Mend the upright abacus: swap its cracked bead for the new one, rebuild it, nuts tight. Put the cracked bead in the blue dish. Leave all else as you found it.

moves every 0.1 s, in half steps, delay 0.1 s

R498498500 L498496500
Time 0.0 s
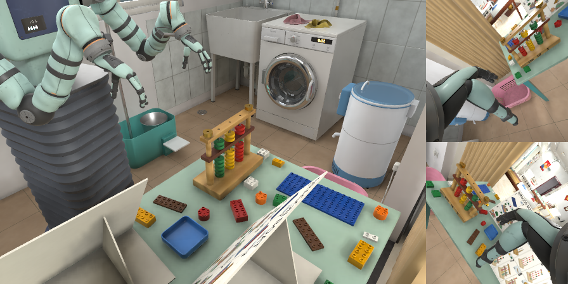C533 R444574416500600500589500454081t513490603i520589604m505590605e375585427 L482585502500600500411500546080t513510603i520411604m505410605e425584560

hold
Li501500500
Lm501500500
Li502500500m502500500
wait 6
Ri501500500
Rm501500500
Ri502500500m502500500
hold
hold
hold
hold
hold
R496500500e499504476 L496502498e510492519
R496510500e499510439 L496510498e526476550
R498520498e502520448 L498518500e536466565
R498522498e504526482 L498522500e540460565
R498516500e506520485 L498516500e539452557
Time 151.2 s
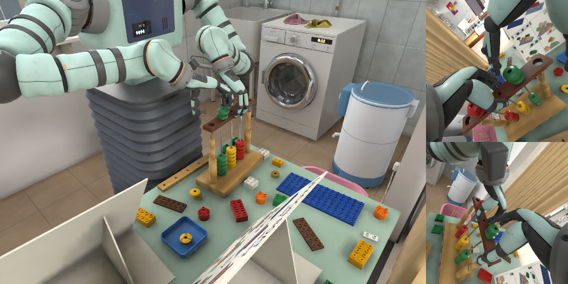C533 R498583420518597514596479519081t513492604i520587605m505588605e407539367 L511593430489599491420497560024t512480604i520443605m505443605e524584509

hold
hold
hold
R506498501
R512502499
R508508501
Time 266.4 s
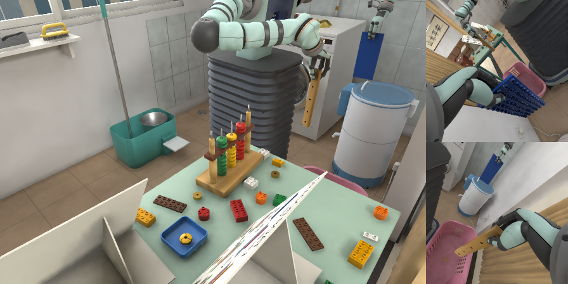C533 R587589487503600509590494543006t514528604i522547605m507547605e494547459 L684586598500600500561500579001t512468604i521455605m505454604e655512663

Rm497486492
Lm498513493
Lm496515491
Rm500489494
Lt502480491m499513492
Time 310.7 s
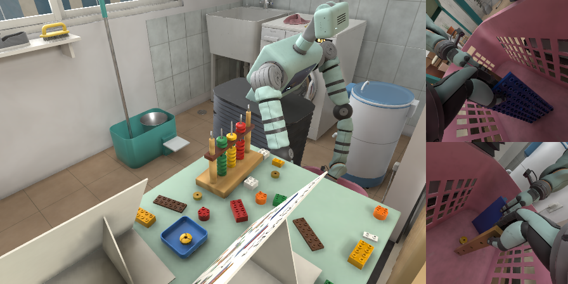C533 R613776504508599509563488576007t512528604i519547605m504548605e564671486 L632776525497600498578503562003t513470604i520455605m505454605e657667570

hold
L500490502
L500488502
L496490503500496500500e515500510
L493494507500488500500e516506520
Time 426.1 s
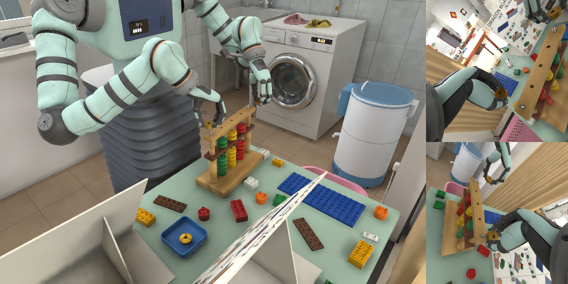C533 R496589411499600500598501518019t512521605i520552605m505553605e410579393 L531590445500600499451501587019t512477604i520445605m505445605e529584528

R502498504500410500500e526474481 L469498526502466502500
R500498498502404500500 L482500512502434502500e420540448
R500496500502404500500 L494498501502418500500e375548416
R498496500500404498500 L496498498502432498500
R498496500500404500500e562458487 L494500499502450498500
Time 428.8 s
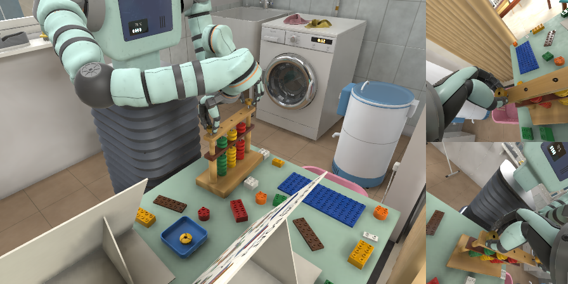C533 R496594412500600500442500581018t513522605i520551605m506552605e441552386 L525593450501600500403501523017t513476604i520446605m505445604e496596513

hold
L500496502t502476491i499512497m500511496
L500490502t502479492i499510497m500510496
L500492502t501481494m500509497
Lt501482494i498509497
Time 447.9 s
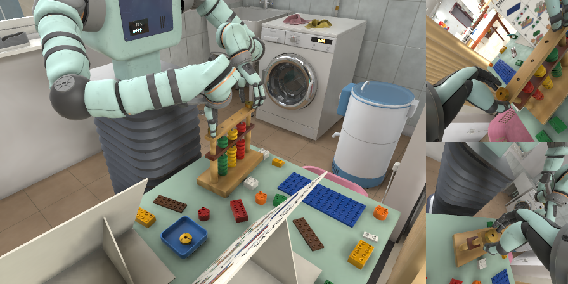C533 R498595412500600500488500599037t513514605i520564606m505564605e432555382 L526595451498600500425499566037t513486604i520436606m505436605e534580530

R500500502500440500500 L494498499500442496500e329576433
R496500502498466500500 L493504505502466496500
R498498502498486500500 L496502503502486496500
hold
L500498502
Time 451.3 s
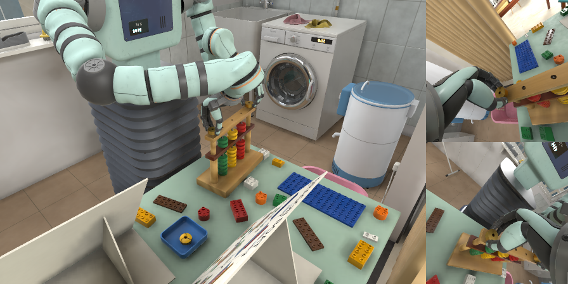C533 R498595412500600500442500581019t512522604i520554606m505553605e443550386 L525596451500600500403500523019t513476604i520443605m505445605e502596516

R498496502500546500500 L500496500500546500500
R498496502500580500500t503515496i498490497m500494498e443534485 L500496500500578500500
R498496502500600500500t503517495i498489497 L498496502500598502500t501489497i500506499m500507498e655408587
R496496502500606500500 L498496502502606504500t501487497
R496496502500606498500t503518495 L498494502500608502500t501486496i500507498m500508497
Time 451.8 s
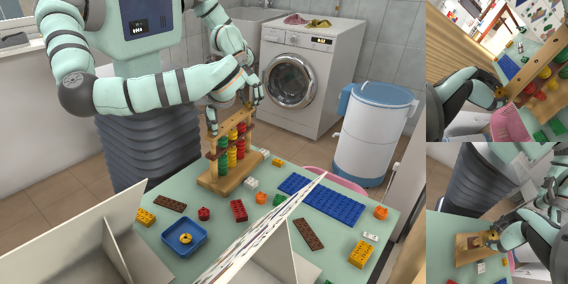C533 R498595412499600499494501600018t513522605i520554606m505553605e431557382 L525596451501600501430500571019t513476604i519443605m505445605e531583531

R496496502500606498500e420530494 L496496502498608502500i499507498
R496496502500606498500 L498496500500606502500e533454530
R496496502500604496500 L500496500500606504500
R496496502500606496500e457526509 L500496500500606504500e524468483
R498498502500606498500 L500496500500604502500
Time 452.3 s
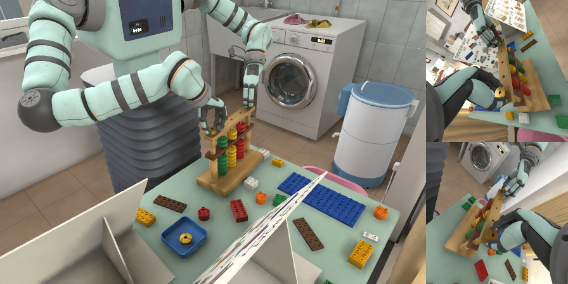C533 R497595412499600499587501549018t512522605i520554606m505553605e408565381 L525595451500600501535499594018t513476604i520444605m505446605e546566541

R498498504500606498500e503534525 L500496500500606500500
R498496504500606498500 L498496500500606500500
R498498504500606498500 L498496502500606502500
R500498504498606500500e561556562 L498496502500606500500e505474412
R500498504498602500500 L498496502500602500500
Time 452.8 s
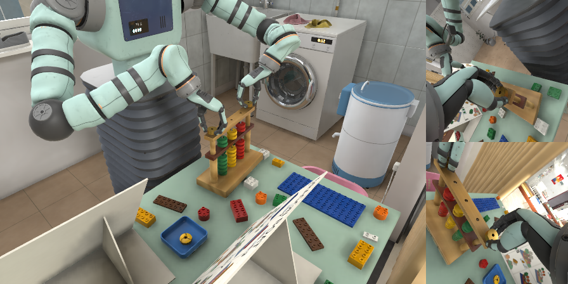C533 R497595412500600501587501451018t512523605i520554606m505553605e416576392 L525596451500600500598500520018t513476604i520443605m505446605e549558522

R500496504498598500500 L500496502500596500500
R499496506496582500500e559582660 L500496502500580498500
R499496506496546502500 L500496502500544498500
Lt500489497i500505499m500505498
Rt504517495
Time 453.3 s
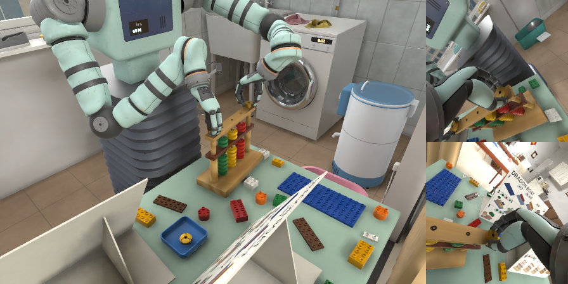C533 R497595412500600501538501407018t512522605i520554606m505553605e427591419 L525596450500600500589500455018t513476604i520444605m505446605e549553509

Rt504512496i499492497m500496498 Lt500488496i499506498m500506498
Lt500486496i499507498m500507498
Lt500489497i499506498m500506498
R500496502t503513497i498492498 Lt499491498i500505499m500505499
R502496502t503514497i498491498 Lm500505498
Rt504516496i498490497m499495498
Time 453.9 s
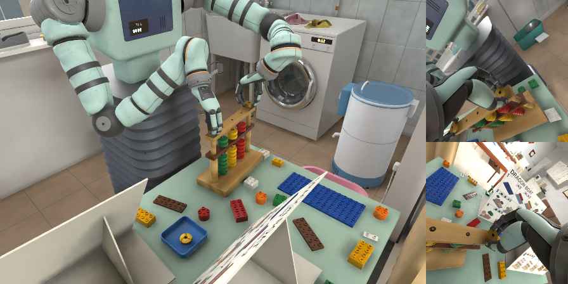C533 R497595412499600500537500407019t513522604i521554606m505553605e427591420 L525596450500600500589500454019t513476604i520443605m505446605e549552509

Rt504517495i498489497m499494498
Rt504517495
Rt504516496i498490497 Li499504499m500504498
Rt502507499i499495499m500498499 Lt500496499i500502499m500502499
R500496502500498498500t500499500i501500500m500501500 Lt500501500i500499500m500500501
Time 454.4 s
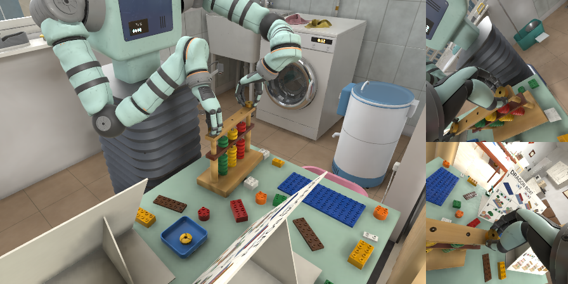C533 R497595412499600500537500407018t513522604i520554606m504553605e427591420 L525596450500600500589500455019t513476604i520443605m505446605e549552509

R500494502500488498500t500499500i500501500 L498494502500488500500m500499500
R500492502500472500500t500499500i500502500m500502500 L498492502500472500500t500502500i500498500m500499500
R500492502500446502500t500498500i500502500m500502500 L500494502500446500500t500502500i500498500m500498499
R498494502502418500500t500496500i500504500m500504500 L500496504500418500500t500504500i500496500m500496500
R496494502502404500500t500492499i500509499m501509499 L498496504500404500500t500507500i500494500m500492500e497538576
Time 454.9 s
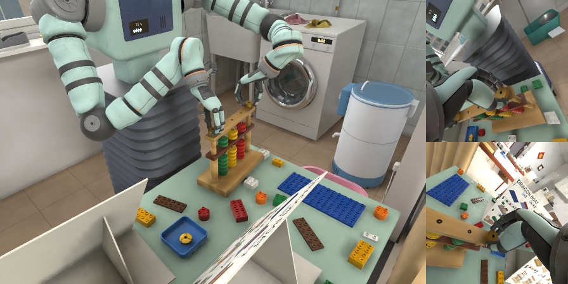C533 R498595412499600499564500423024t513520605i521557606m504556605e420580397 L525595451500600500599500485025t513479604i520441605m505443605e550556518

R498494502502398500500t500495500i499507499m501508500 L498496502500400500500i500496500
R498494502502398500500 L498496502500398500500
R498494500502398500500e460460463 L498498504498400500500m501499500
R500494500504400498500 L500498504498400500500e484524567
R500496498504400498500t500501500 L500498502498400500500
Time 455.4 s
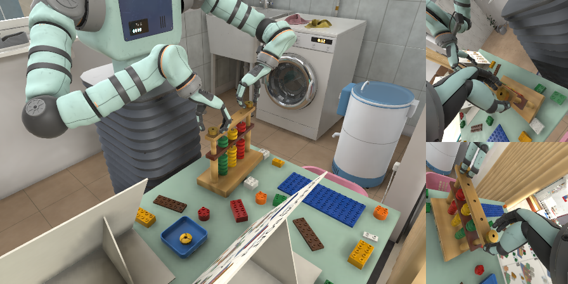C533 R497594413499600498600501500038t512514605i520564605m505564605e409567383 L525595451501600501576499565037t513485604i520436605m505436605e549562535

R500496498502400500500e520472486 L498498502498400500500e482522536
R500498500502400500500 L496498502498400500500
R502496502502400500500 L498496502498400500500e476536495
R502496502502400500500 L498496500498400498500
R500498502502398500500 L498498500498398498500
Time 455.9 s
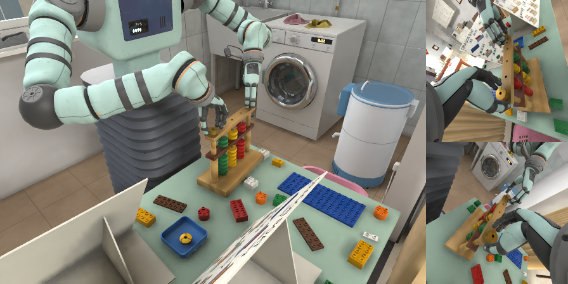C533 R498594412500600499558501582037t512515605i520564605m505564605e416560379 L525595451499600501490499599037t513485604i520436605m506436605e543569543

R500496502502398500500 L498498502498398498500e454556434
R500496502500398502500 L498498502500398498500
R500498502500400502500 L496496500500400496500e374594410
R500500502500418500500 L496496498498420496500e317602415
R498500504500444500500 L496500502500446496500e334566438
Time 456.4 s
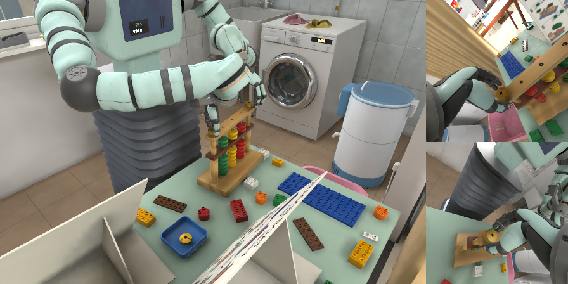C533 R498595412500600500465500594037t512515605i520564605m505564605e438551383 L526595451498600500412499548037t513485604i520436605m506436605e524587525

R498498504498470500500 L493502505504470497500
R500498502
hold
hold
L500498502
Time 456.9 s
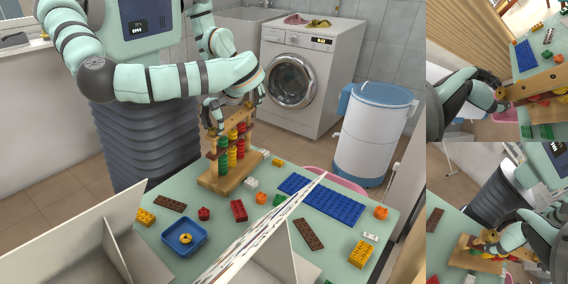C533 R498595413500600500442500581037t512515605i520564605m505564605e443549386 L525596451500600500403500523037t513486604i520436605m506436605e501596516

hold
hold
R496498502
R496498502
hold
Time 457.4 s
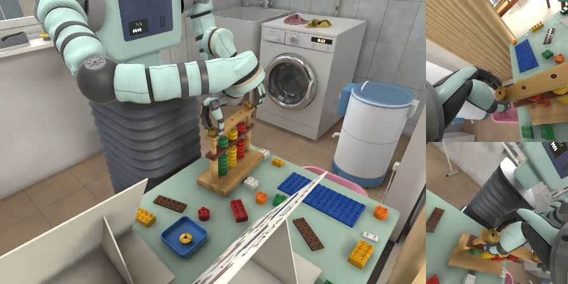C533 R498595413500600500442501581037t512515605i520564605m505564605e443549386 L525596451500600500403500524037t513486604i520436605m506436605e502596517

hold
Rt500504500i500496500m500496500 Lt500496500i500504500m500504500
R500498500t500506500i500495500m500495500 L500496500t500495500i500505500m500505500
Ri500495500m500495500 Lt500495500m500505500
Rt500505500i500495500m500495500 Lt500495500i500505500m500506500
Rt500505500i500495500m500495500 Lt500496500i500505500m500505500
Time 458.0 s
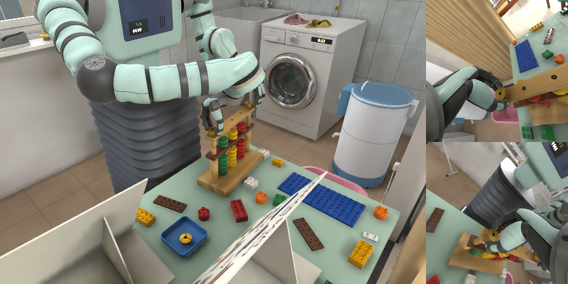C533 R498595412500600500442500581027t513520605i520559605m505559605e443549386 L525596451500600500403500524027t513481604i520441605m506441605e502596516

Rt500505500i500495500m500495500 Lt500496500i500505500m500506500
Rt500505500i501500500m500495500 Lt500501500i500505500m500506500
Rt500500499m500497500 Lt500499500i499500500m500501500
Rt501507498i499496499m500497499 Lt500492498i499502499m499503498
R498498502500502500500t501513496i499492498m500495497 Lt501485496i499505498m499505497
R498496502500514500500 L498496504500512500500t501482495i499507498m499508497e513500510
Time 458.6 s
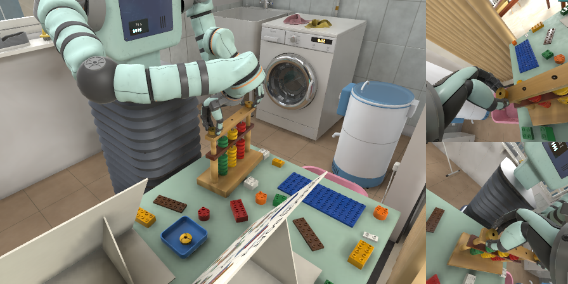C533 R498595412500600500442500581020t513523604i520557605m505555606e443549386 L525596451500600500403500524021t513479605i520445605m505446605e502596516

R498496502500530500500 L498496502500532500500i499507498m500508497
R498496502500562500500t502513497m500495498e457528487 L500496500500562500500i499508498
R498496502500592500500i499493498 L500496502500590502500e661426588
R498496502502604500500t503514496m499494498 L498496504500604502500
R498496502502604498500t504516495i498492498 L498494502500608502500
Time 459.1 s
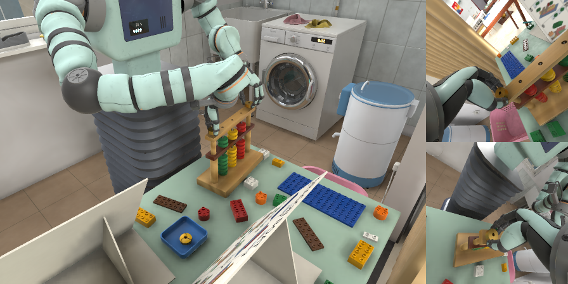C533 R498595412499600499494501600018t512524604i521555605m506554605e429556381 L525596451501600501430500571019t513477604i520445605m505446605e531583534

R496496503500606498500t504517495 L498494502500608502500
R496494503500606498500e424526495 L498494502500606504500
R498496504500606498500 L500496502500606504500
R500496502500606498500 L500496502498606502500
R498496504500604498500e471524511 L500496500498606502500e526468471
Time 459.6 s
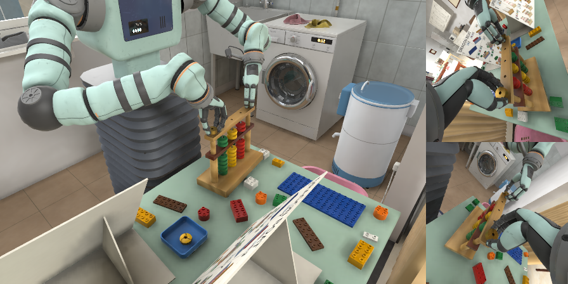C533 R498595412499600499576501565018t512524605i520555605m505553605e412561380 L525596451501600502514498599019t513477604i520445605m505446605e543569543

R498496504500604498500 L500496500500606504500
R500496504500606500500 L500496502500606502500
R500498504498606500500e538542535 L500496502500606500500e514476421
R500498504498606500500 L500496502502606500500
R499496506498602500500 L500496502502600500500
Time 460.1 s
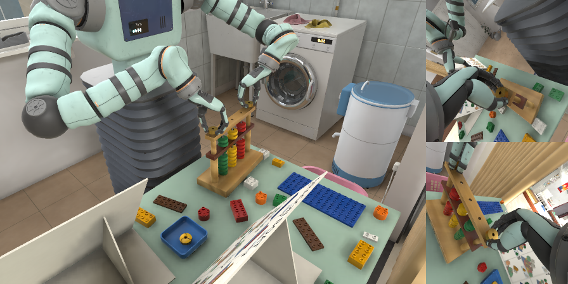C533 R497595412499600501592501460018t512524604i520556605m505553605e415572388 L525596451500600500596500530019t513477604i520445605m505446605e549560524

R500496504496582500500 L500496502500580500500
R500496504496560500500 L500496504500558500500
R500498504498550502500 L500496504500548500500t501487497i499507498m500507498
R503496506498546500500e534572633 L500496502500546498500t501489497m500506498
R500496504498534502500e527568644 L500496502500534498500t501487497m500507497
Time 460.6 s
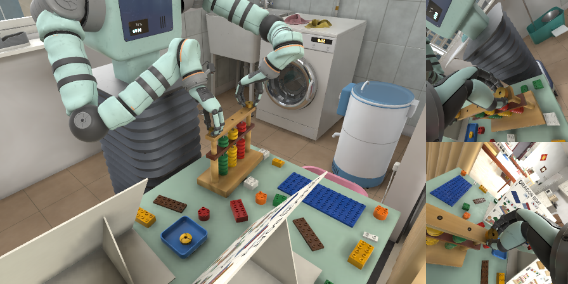C533 R497595412501600501551501414018t513524605i520556605m505553605e424583403 L526596451499600500595501469019t512477604i520445605m505446606e550554513

R496500503498516504500 L500496504500514500500t500489497m500506497
Ri498490497
Lt501486496
Rt503515495i499491497 Lt502485496i499507498m499507497
Rt501507498i500496499m500498499 Lt501493498i499503499m500503499
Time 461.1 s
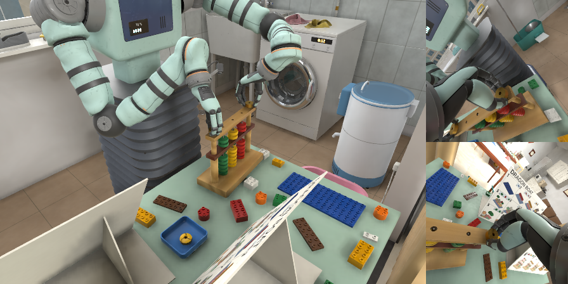C533 R497596412500600500537500407018t512524604i520556605m505553605e427592421 L526596451499600500589500454019t512478604i520446605m506446605e549552509

R500496504500498500500t499500500i500501500m500501500 Lt500501500i500499500m501500500
R500494504500488500500t500499500 L500494504500488498500m500499500
R500492502500474500500t500499500i500502500m500502500 L500492502500472498500t500502500i500499500m500499500
R500492502500450500500t501498500i500502500m500502500 L498492502500448500500t500502500i500498500m500498500e500522536
R500494502500420500500t501497500i500503500m500503500e450428361 L498494502500420500500t500503500i500497500m500498499e499534560
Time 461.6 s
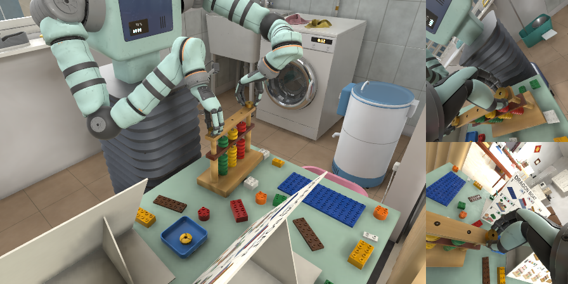C533 R498595413500600500551500414022t512522605i520558606m504556605e426590415 L526595451500600500595500468024t512479604i520443605m506443606e550553511

R498494500502404500500t501491500i500507500m500508500 L498498502500402500500t501506500i500493500m500492499
R498494500502400500500t500493500i500505500m501507500 L498498502500398500500m500492499
R498494502502398500500 L498496502498400500500m500494500
R498494500502398500500t500499500e459456459 L498496502498400500500m500499500e485528575
R500494498504398498500 L498498502498398502500
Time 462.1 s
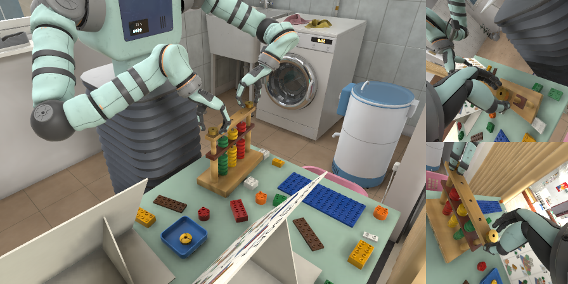C533 R497595413498600498600502498037t513514605i520564606m505564605e409570385 L526595451501600501577499564037t512485604i520436605m506435605e548562535

R500496500504400498500 L498498502498398500500
R502496500502400498500e520474484 L498498502498400500500e483524540
R502496498502400500500 L498496502498400500500
R502496500502400500500 L498496502498400500500e476536499
R500496502502398500500 L496498500498398498500
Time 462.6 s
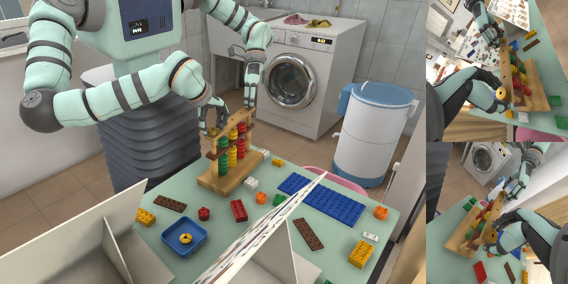C533 R498595412500600499559501581037t513514605i520564606m505564605e416562381 L526595451499600501492499600037t513486604i520436605m506436605e543569543

R500498502502398500500e577478509 L496498500498398498500
R500496502502398500500 L496496500498398498500e455556436
R500498502500398500500 L498496502498398498500
R500498502500400500500 L498498502500400498500e380592413
R500498502500416502500 L496498498498418496500e325600414
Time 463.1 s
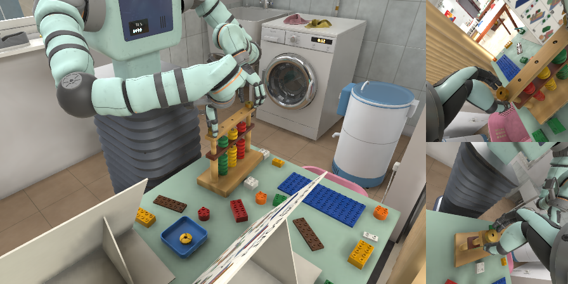C533 R498595412500600500476500597037t513514605i520564606m505564605e433556383 L526595451498600500418499557037t513486604i520436605m506436605e533581530

R500500502498442502500 L494500499500444496500e337568434
R500500502498468500500 L494502503502468496500
R500498502 L496500502502486496500
hold
hold
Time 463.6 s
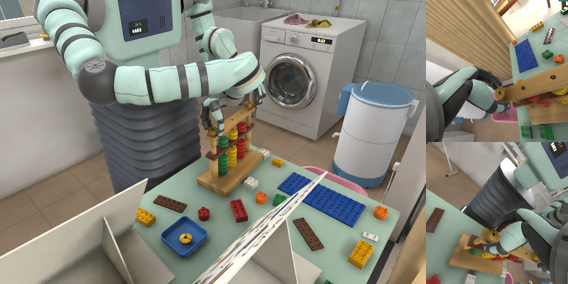C533 R498595412500600500442500581037t513514605i520564606m505564605e443550386 L525596451500600500403499523037t513486604i520436605m506436605e502596516

L500496502
hold
Rt500505500i500496500m500497500 Lt500496500i500504500m500503500
R498496504t500506500i500494500m500495500 Lt500495500i500505500m500505500
Rt500506500i500494500 L502496502t500495500i500505500
R500498502t500505500i500494500m500495500 Lt500495500i500505500m500505500
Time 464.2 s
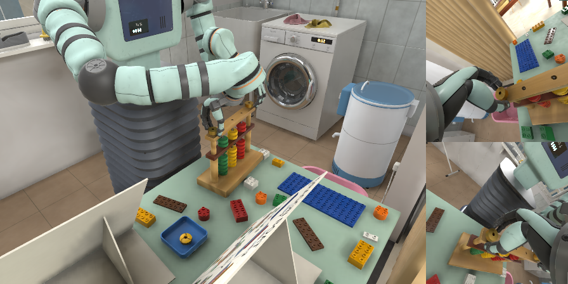C533 R498595412500600500442500581031t513518605i520561606m505562605e443550386 L525596451500600500403500523032t513483604i520439605m506438605e502596516

R500498502t500505500i500494500m500495500 Lt500496500i500505500m500505500
Rt500505500i500499500m500495500 L498498502t500496500i500506500m500505500
Rt500500499m500495500 Lt500501500i500506500m500505500
Rt500500499m500497500 Li499501500m500502500
Rt500508498i499493498m500498499 Lt500493499i499504499m500502499
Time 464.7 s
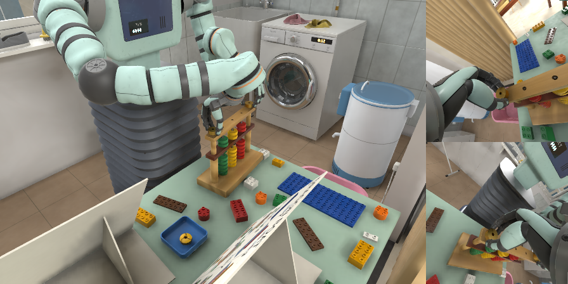C533 R498595413500600500442500581022t513522605i521558606m505555606e443550386 L526596451500600500403500523022t513479605i521445606m506445605e502596516

Rt501513497i499490498m500496498 Lt501485497i499506498m499504498
R498498502500502500500t501513497m500495498 L498498502500504500500t501482495i499509497m499507497
R498496502500514500500m500495498 L498498502500516500500
R500496502500534500500 L500496500498534500500t501483495i498510497m500508497
R498498502500566500500t502513497 L500496500498566500500t501484495
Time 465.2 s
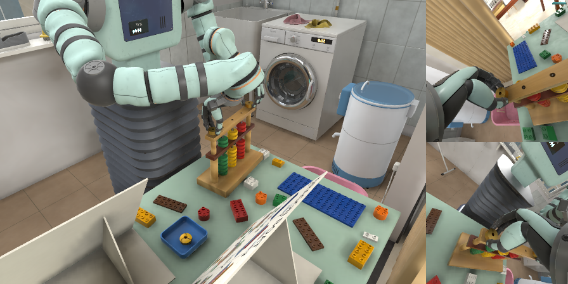C533 R498595413500600500453500588018t512524604i521556606m505553605e441552385 L526596451500600500407500536019t513477604i520446605m505446605e510594520

R498496502500592500500t503514496i498491497 L500496502500592500500e662414590
R498496502500602498500t504515496i498492498e417542484 L500496504502604502500
R496496502500606498500t504517495i498491498m499496499 L500496504500608502500
R496496502500608498500m499496498 L500494504500608502500e555436563
R498496504500606498500i498491497e426528497 L500494504500606502500
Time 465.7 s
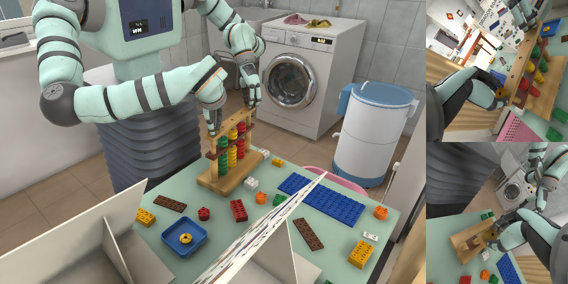C533 R498595412499600499546501589017t511524604i521555606m505552604e419561381 L525596451501600501476499597018t514477604i520446606m505446605e540573541

R498496504502604498500t505517495 L502496504498606502500
R498496504500606498500e453524506 L502496502498606504500e527462493
R498498504500606500500 L502496502500606502500
R498498504500604500500e493532521 L502494502500606502500e518476448
R499498506500604498500 L502494502500606502500
